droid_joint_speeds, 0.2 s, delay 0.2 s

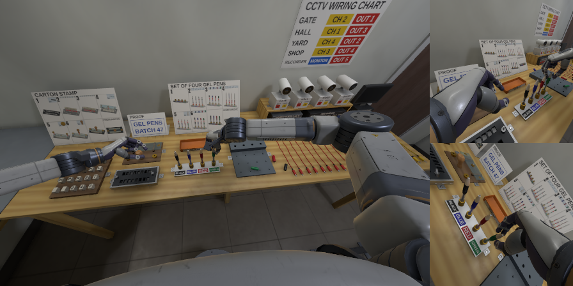R joints 79 37 -97 109 47 -56 55, 539 -55 137, 0 -1 -100, 87 50 -1, 17, tips 15 31 124, 24 63 125, 6 63 125, -10 41 65, -21 40 59. L joints 93 71 -127 100 21 23 99, 533 249 175, 3 -73 -68, -92 24 -30, 10, tips 15 -29 124, 15 -64 125, 7 -44 74, -10 -40 66, -21 -39 60. Torso joints 727. Base. Head -7 49. Camera 128 -10 656, 66 -8 -75, -12 -99 0

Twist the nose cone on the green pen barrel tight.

[0.06, -0.04, -0.04, -0.43, 1.62, 0.27, -2.43, 0.83, 0.000, 0.000, 0.000, 0.000, 0.000, 0.000, 0.000, 0.000, 0.000, 0.000, 0.000, 0.000, 0.000, 0.000, 0.000, 0.00, 0.00, 0.00, 0.00, 0.00, 0.00, 0.00, 0.89, 0.000, 0.000, 0.000, 0.000, 0.000, 0.000, 0.000, 0.000, 0.000, 0.000, 0.000, 0.000, 0.000, 0.000, 0.000, 0.000, 0.000, 0.000, 0.00, 0.00, 0.00]
